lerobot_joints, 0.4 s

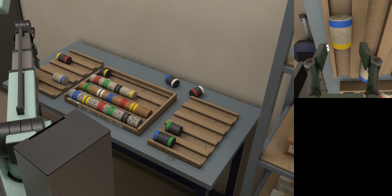R joints 35 93 134 134 0 -93 -42, 644 -417 65, -1 0 -100, 12 -99 0, 60. Torso joints 643. Base. Camera -827 426 1082, 52 -61 -60, -76 -65 1
{"j1.pos": 34.9, "j2.pos": 92.8, "j3.pos": 133.8, "j4.pos": 133.8, "j5.pos": -0.3, "j6.pos": -93.1, "j7.pos": -42.0, "grip.pos": 62, "t1.pos": 642.9, "forward.pos": 0.0, "left.pos": 0.0, "turn_left.pos": 0.0}

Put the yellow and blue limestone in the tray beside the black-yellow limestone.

{"j1.pos": 34.1, "j2.pos": 92.5, "j3.pos": 136.4, "j4.pos": 136.5, "j5.pos": 0.0, "j6.pos": -92.6, "j7.pos": -41.2, "grip.pos": 62, "t1.pos": 642.9, "forward.pos": -0.1, "left.pos": 0.0, "turn_left.pos": 0.0}
